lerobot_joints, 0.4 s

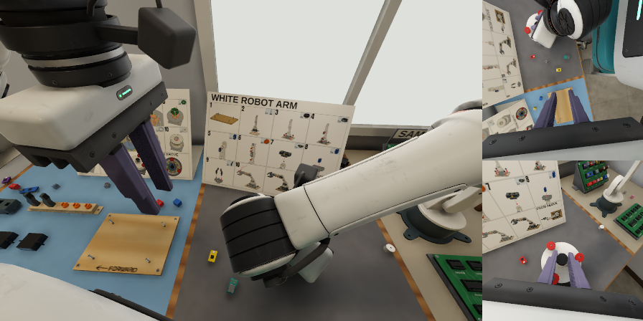R joints 109 -1 -107 122 -99 97 152, 359 -42 110, 51 -30 -81, -50 -86 0, 26. L joints 103 48 -58 131 127 -113 -168, 259 190 277, 0 0 -100, -99 -14 0, 30. Torso joints 320. Base. Head 18 44. Camera 148 25 493, 69 22 -69, 31 -95 0
{"right_j1.pos": 109.2, "right_j2.pos": -1.4, "right_j3.pos": -106.7, "right_j4.pos": 122.2, "right_j5.pos": -99.4, "right_j6.pos": 97.5, "right_j7.pos": 152.0, "right_grip.pos": 21, "left_j1.pos": 103.4, "left_j2.pos": 48.3, "left_j3.pos": -57.7, "left_j4.pos": 131.3, "left_j5.pos": 127.2, "left_j6.pos": -113.5, "left_j7.pos": -168.2, "left_grip.pos": 24, "t1.pos": 319.7, "forward.pos": 0.0, "left.pos": 0.0, "turn_left.pos": 0.0, "pan.pos": 17.9, "tilt.pos": 43.6}

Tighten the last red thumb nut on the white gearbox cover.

{"right_j1.pos": 108.6, "right_j2.pos": -1.6, "right_j3.pos": -107.5, "right_j4.pos": 122.1, "right_j5.pos": -100.2, "right_j6.pos": 97.0, "right_j7.pos": 152.3, "right_grip.pos": 0, "left_j1.pos": 103.3, "left_j2.pos": 48.2, "left_j3.pos": -57.7, "left_j4.pos": 131.1, "left_j5.pos": 127.1, "left_j6.pos": -113.6, "left_j7.pos": -168.3, "left_grip.pos": 24, "t1.pos": 319.5, "forward.pos": -0.1, "left.pos": 0.0, "turn_left.pos": 0.0, "pan.pos": 17.8, "tilt.pos": 43.6}
